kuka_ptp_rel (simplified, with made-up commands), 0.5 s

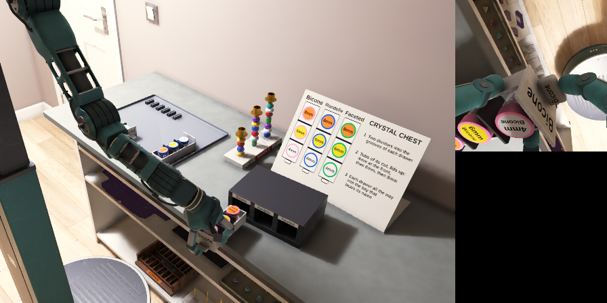R joints 90 34 52 40 -58 133, 167 -531 906, 20 2 -98, -60 79 -10, 63, tips 0 -39 152, 34 20 152, -36 21 155. Torso joints 805. Base. Camera -388 -1073 1728, 62 54 -57, 68 -74 3

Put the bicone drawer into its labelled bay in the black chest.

PTP_REL {A1 -0.89, A2 1.44, A3 -3.50, A4 0.60, A5 0.94, A6 0.39}
GRIP(48.8)
